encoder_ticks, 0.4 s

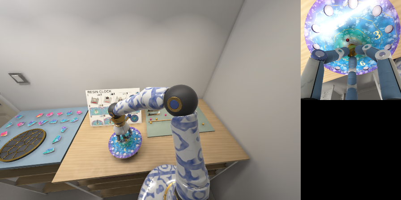R joints -2 29 48 108 -26 55 -150, 388 275 102, 0 0 -100, -85 -53 0, 15, tips 0 -12 144, 15 9 146, -12 11 145. Torso joints 530. Base. Camera 25 143 705, 77 -8 -64, -10 -99 0
2030,2373,2599,3282,1754,2670,338,15,0,-12,144,15,9,146,-12,11,145,530,0,0,2048

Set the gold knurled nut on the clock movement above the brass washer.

2032,2369,2601,3282,1756,2670,337,0,0,-2,138,-3,-1,134,3,-2,135,530,0,0,2048
